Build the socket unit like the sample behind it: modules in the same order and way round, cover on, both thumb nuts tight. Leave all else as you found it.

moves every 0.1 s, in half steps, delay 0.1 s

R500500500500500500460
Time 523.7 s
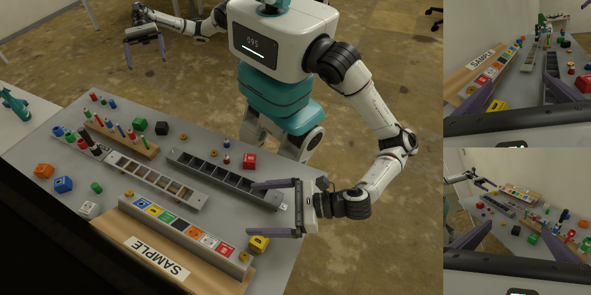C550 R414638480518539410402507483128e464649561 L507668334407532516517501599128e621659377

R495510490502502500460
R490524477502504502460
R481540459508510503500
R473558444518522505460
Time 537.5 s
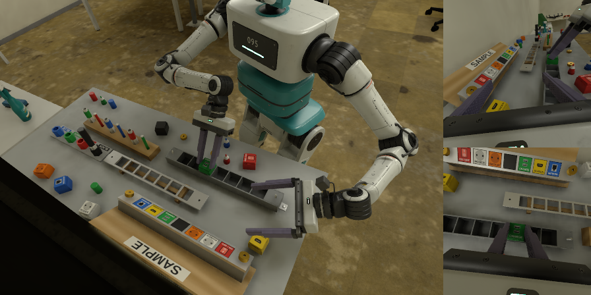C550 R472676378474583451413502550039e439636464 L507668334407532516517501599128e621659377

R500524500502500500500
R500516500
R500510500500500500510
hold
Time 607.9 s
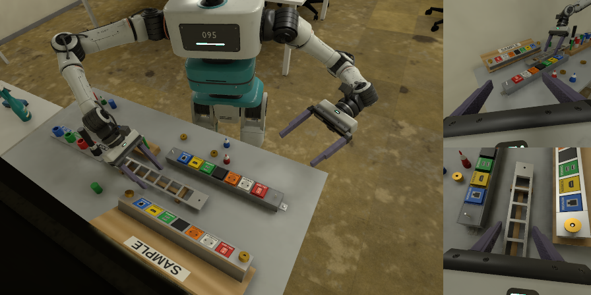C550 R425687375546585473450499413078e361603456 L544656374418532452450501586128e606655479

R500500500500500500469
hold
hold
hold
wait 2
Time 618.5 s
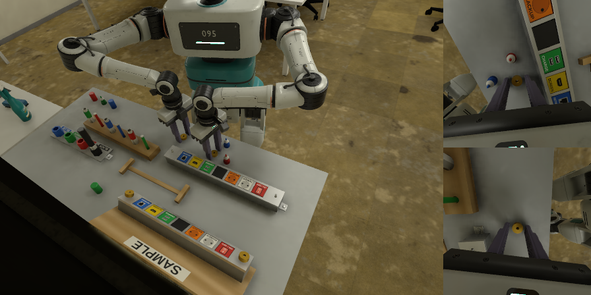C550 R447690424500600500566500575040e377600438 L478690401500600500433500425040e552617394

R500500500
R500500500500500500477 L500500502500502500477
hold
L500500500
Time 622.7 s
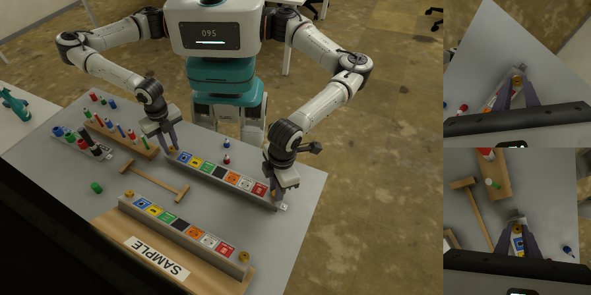C550 R441678398501600499580500561026e378594438 L528677349500600500528500404025e581609402

R500504500502596500500 L500502500500594500500
R500504500502614500500e502492500 L500502500500612500500
R502504500500614498500 L500502500500614500500
R502504500500614498500 L500502500500614500500
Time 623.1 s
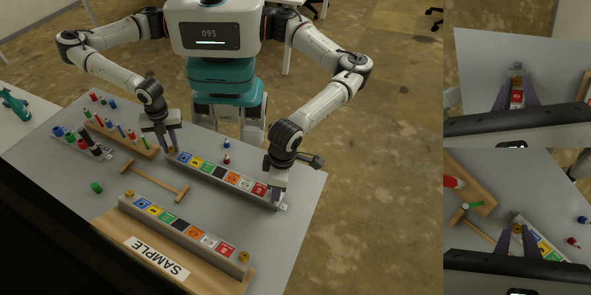C550 R441678398500600499599500488026e378593437 L528677349500600500453500412025e581610402

R502504500500616498500 L498502500500614500500
R502504500500616498500e502492500 L498502500500614500500
R502504500500616498500 L498502500500614500500
R502504500500616498500 L498502500500616500500
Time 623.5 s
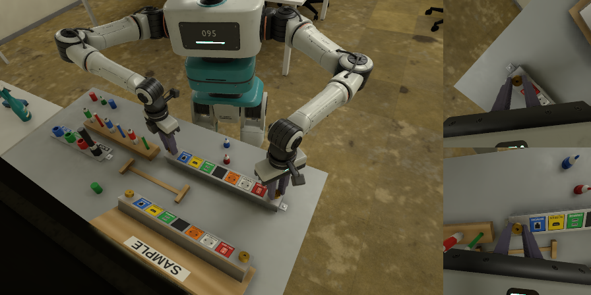C550 R440678398499600499556499417026e379592437 L528677349500600500402500478025e581610402

R504504500500616498500e502494500 L500502500500616500500
R504504500500614498500 L500502500500614500500e500496500
R504504500500614496500 L498502500500614500500
R504504498498616498500 L498502500500614500500
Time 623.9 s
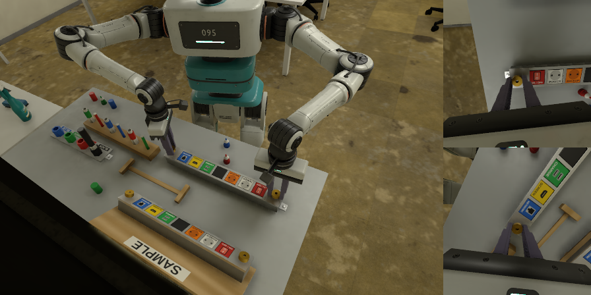C550 R440678399500600500474500403026e379589437 L528677349500600500420500560025e581609402

R504504498498616498500 L498502500500614500500
R504504498500616498500e504492502 L498502500500614500500
R504504498500616498500 L498502500500614500500e500498500
R504504498498614498500 L498502500500614500500
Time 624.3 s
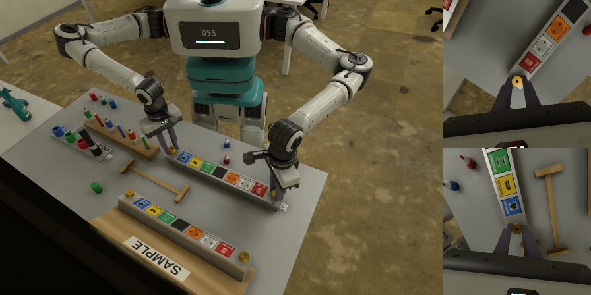C550 R440678399500600500410500457026e380587437 L528677349500600500493500600025e581609402

R502504498498614498500 L498502500500614500500
R502504496500616498500 L498502500500614500500
R502504496500616498500 L498502500500614500500
R502504496500616498500e508488501 L498502500500616500500
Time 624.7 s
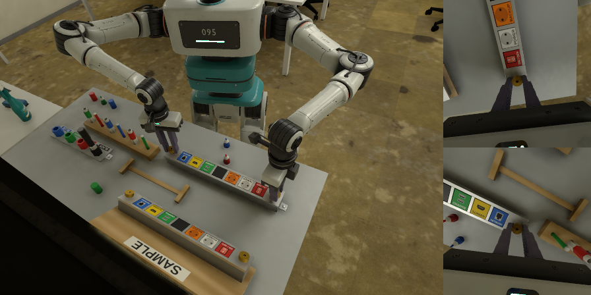C550 R441678399500600499405500530026e380586437 L528677349500600500563500578025e581609402

R502504496500616498500 L498502500500616500500e500498500
R502504498500616498500 L500502500500614500500
R500504498500616500500 L498502500500614500500
R500504498500616500500 L500502500500614500500
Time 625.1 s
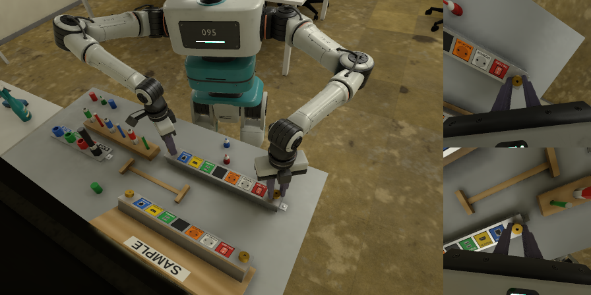C550 R441678399500600499461501592026e382583437 L528677349500600500600500503025e581609402

R500504498500608500511 L500504500500606500511
R500504498500568500500 L500504500500566500500
L500504500500524500500
hold
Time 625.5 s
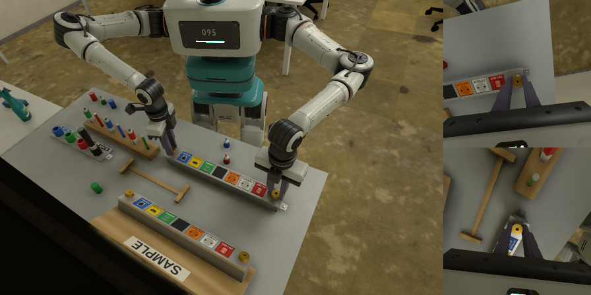C550 R441678398500600499521501598031e383581437 L528678349500600500583500445025e581609402

L500502500
hold
hold
hold
R500500500498452500500 L500500498500450500500
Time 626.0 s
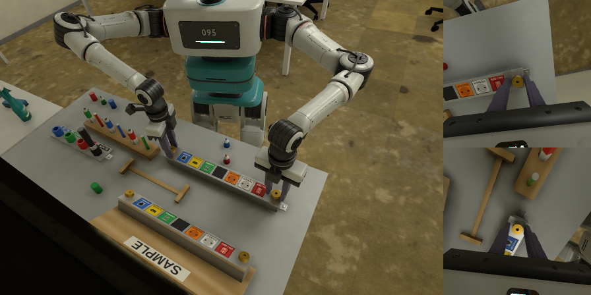C550 R441679398500600499522501598037e383581437 L528678349500600500583500444036e581609402

R500500500498404500500 L500500498500402500500
R500500500500386500500 L500500500500386500500e502492500
R500500500500384500500e496510502 L500500500500384500500
R500500500500384500500 L500498500500382500500
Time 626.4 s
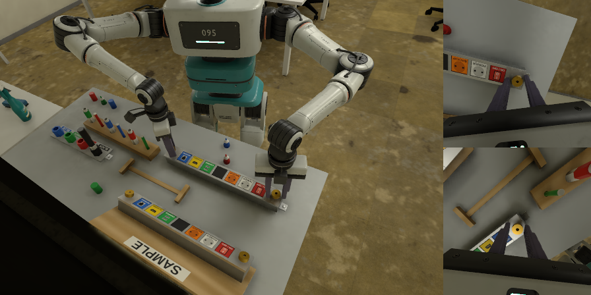C550 R441679398500600499466501594037e382584437 L528678349500600500600500498036e581608402

R502498500500384500500 L500498500500382502500
R500502500500384502500 L500502500500384502500
R500500498498384502500 L500502500500384502500
R500498500498384500500e496508500 L500500500500384500500
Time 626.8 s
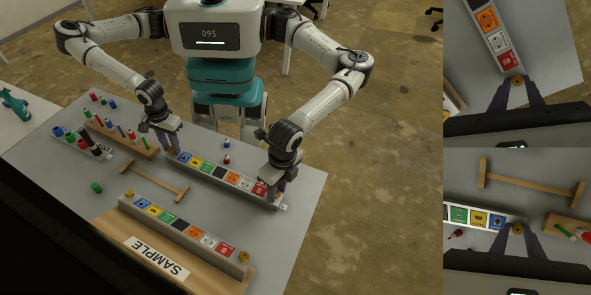C550 R441679398500600499403500523037e381587437 L528678349500600499556501583036e581608402

R500500500500384500500 L500500500502384500500
R500500500500384500500 L500500500500384502500
R500500500500384500500 L500502500500382500500
R500500500500384500500e498506500 L500500500500382500500
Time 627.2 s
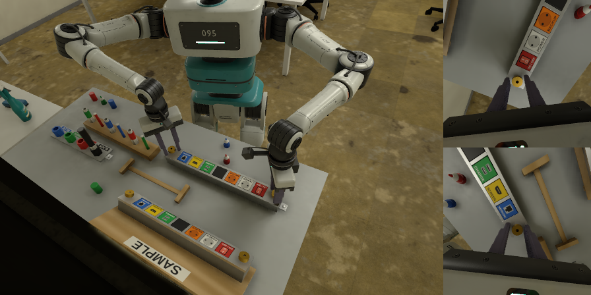C550 R441678398500600499420500440037e379590437 L528678349500600499472500596036e581608402

R500500500500384500500 L500500500500384502500
R500500500500384500500 L500500500500384502500
R500500500500384500500 L500500500500384500500
R500500500498384502500e498506500 L500500500500384500500
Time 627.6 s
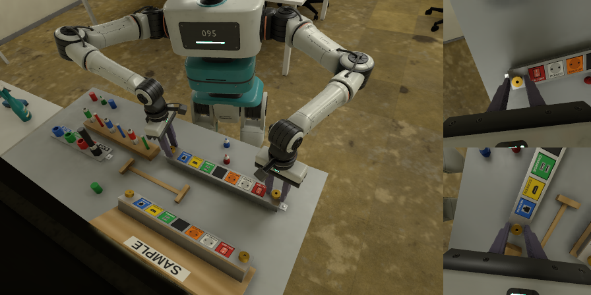C550 R441678398501600499495499400037e379592437 L528678349499600500408500539036e581609402

R500500500498384502500 L500500500500382500500
R502498500500384500500 L502500500500382500500
R500500498500384500500e498506500 L500500500500384500500
R498500500500384502500 L500500500500384502500
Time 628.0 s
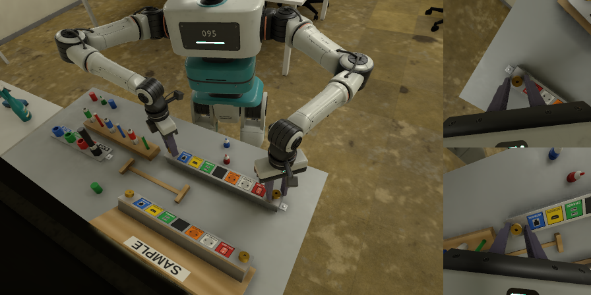C550 R441678398501600499573499432037e378593437 L528678349500600499411500454036e581610402

R500500500500384502500 L500500500500384502500
R500500500500384500500e500504500 L500500500502384500500
R500500500500384500500 L500500500502384500500e498492498
R500500500500384500500 L500500500500382500500
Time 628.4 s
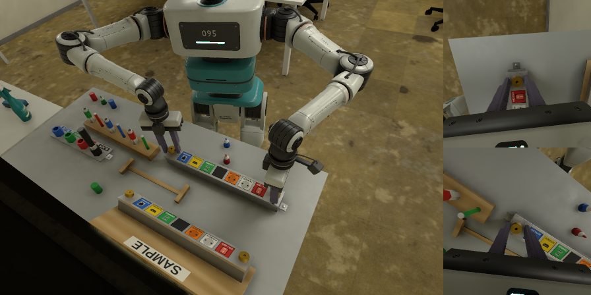C550 R441678398501600499600499502037e378594437 L528678349500600500468500405036e581610402

R502498500500392500464 L500498498500390500464
R500500498498432502500 L500500500500432500500
L500500500500476500500
R500500502 L500500500
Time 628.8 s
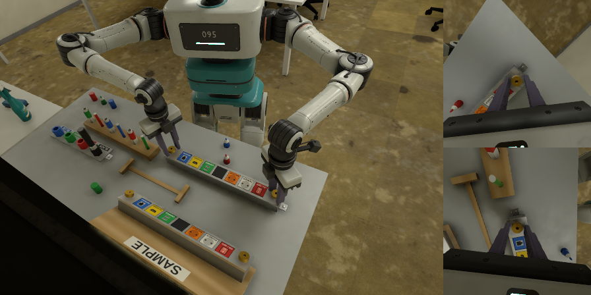C550 R441678398500600499574501567037e378596437 L528678348500600500539500408036e581609402

hold
hold
hold
hold
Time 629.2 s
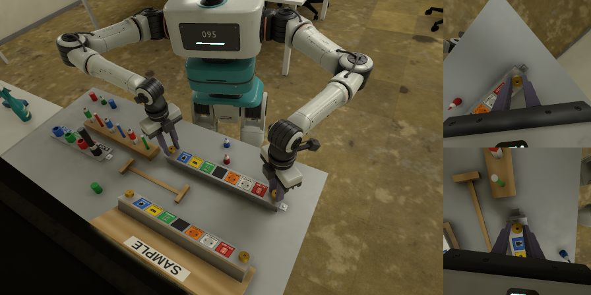C550 R441678398500600498573501568026e378595437 L528678349500600500541500409025e581609402

hold
hold
R500500500502548498500e500494500 L500500498500550500500
R500500500502596498500 L500500498500598500500
R502500500500614500500 L500500498500616500500
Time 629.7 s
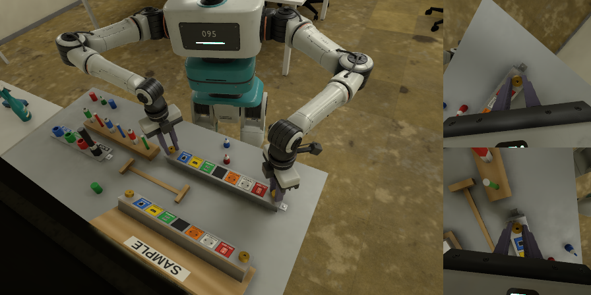C550 R441678398500600499588500548026e378595437 L528678349500600500517500401025e581609402

R502500500500616498500e504490500 L500500498500618500500
R502500500500616498500 L500500498498618500500
R504500500500616498500 L500500498498618500500
R504500500500616498500 L500500498500618500500
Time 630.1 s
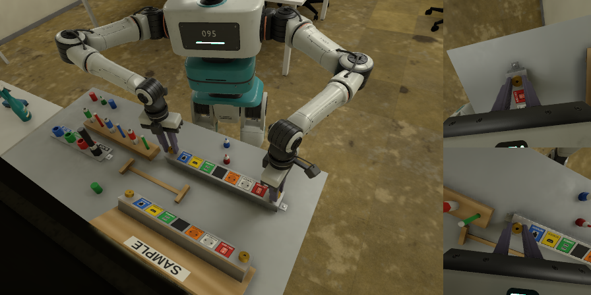C550 R440678398499600499589500454025e379593437 L528678349500600500427500432025e581609402

R504500500500616498500e502492500 L500500498500616500500
R506500500500616496500 L500500498498616500500
R506500500500616496500 L500500498498618500500
R506500498500616498500e504490500 L500500498500618500500
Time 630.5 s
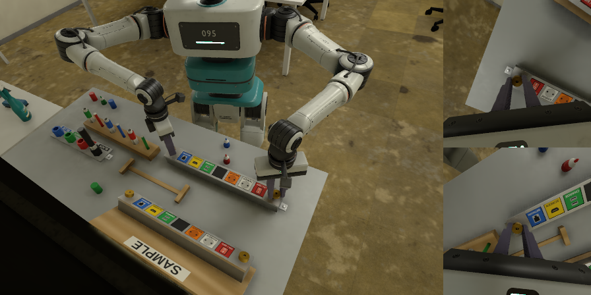C550 R440678398499600499533500405025e379592437 L528678349500600500400500502025e581609402

R508500497498616498500 L500500498500618500500
R508500495498616498500 L500500498498616500500
R508500495498616496500 L500500498498616500500
R508500495498616498500e500488502 L500500498500618500500
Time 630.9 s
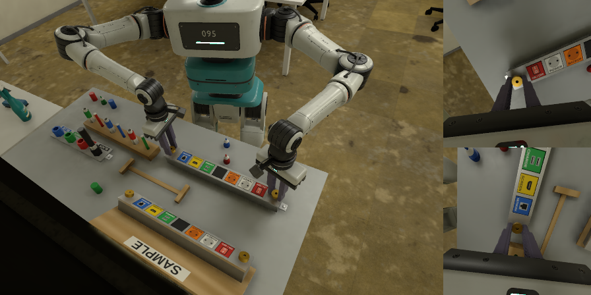C550 R440678399499600500448500414025e380590437 L528678349500600500438500578025e581609402

R505500494498616498500e506484500 L500500498500618500500
R505502494498616498500 L500500498498616500500
R505502494498616498500 L500502498498616500500
R503502492496616498500 L500502498500618500500
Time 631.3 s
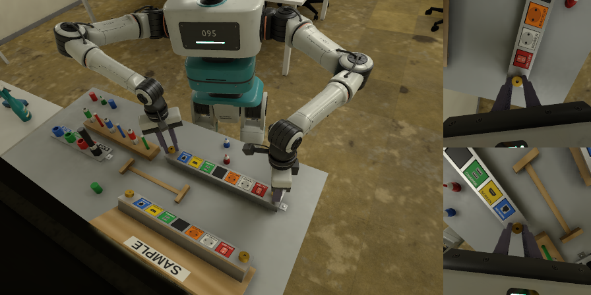C550 R441678399500600500400500496025e380587437 L528678349500600500531500595025e581609402

R503502492498616500500e506486500 L500502498500618500500
R503502492498616500500e508482499 L500502498498618500500
R501502492498616500500e508484499 L500502498498616500500
R501502492498616500500e508484499 L500502498500616500500
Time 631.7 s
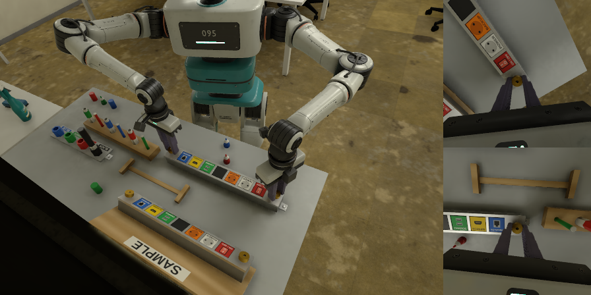C550 R441678399500600500432500574025e382584437 L528678349500600500593500536025e581609402

R502502494498616500500e506484502 L500502498500618500500
R500502494498616500500 L500502498498618500500
R500502494498608500511 L500502498498608500511
R500502496498568500500 L500502498500568500500e500492500
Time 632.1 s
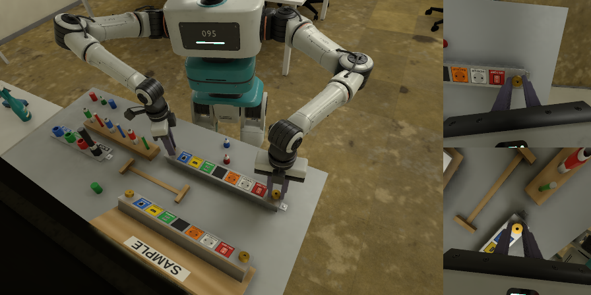C550 R441678398500600500511500599025e383581437 L528678349500600500588500453025e581609402

hold
L500502498498504500500
hold
R500500498500500500500
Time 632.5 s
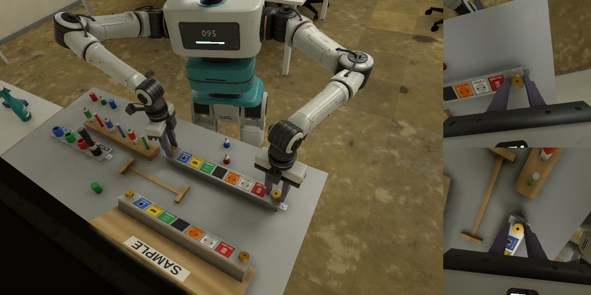C550 R441679398500600499521501598036e383581437 L528678348500600499583500444036e581608402

hold
hold
hold
R500500500500450500500 L500498500502450500500
R500500500500402500500 L500498500502402500500
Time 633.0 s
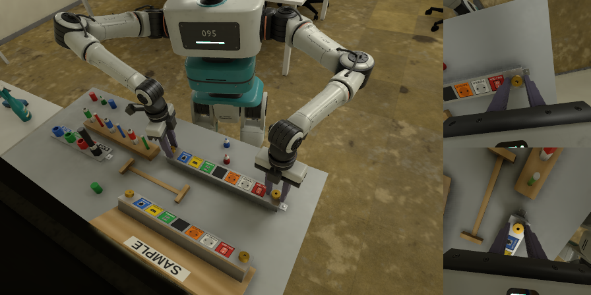C550 R441678398500600499521501598036e384581437 L528678348500600499583500444036e581608402

R500500500498386500500e494512500 L500500500500386500500
R498500500498386500500 L500502500500384500500
R500498500500384500500 L500500500500382500500
R500500500500384502500 L500500500500384500500
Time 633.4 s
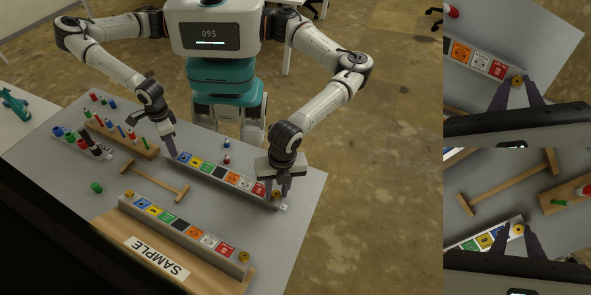C550 R441678398501600499437501577036e381585437 L528678348500600500595500531036e581609402

R500502500498384502500e494510500 L500500500500384502500
R500500500500384500500 L500500500500384502500
R500500502500384500500 L500500500500384502500
R500500500500384500500e496508500 L500500500500382500500
